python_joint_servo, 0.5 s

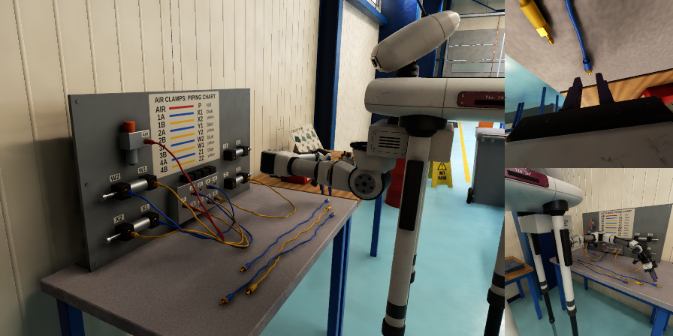R joints 5 90 96 102 -79 -56 -20, 522 -530 916, 0 -49 -87, 100 -1 1, 26. Torso joints 671. Base. Camera 63 1070 1443, 46 -85 -24, -88 -48 1
arm.servo_j([0.092, 1.577, 1.678, 1.782, -1.373, -0.981, -0.351])
arm.gripper.move(0.026)
torso.move(0.671)
base.move(0.000, 0.000, 0.000)

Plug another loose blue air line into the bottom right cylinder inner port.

arm.servo_j([0.102, 1.535, 1.701, 1.753, -1.353, -0.957, -0.321])
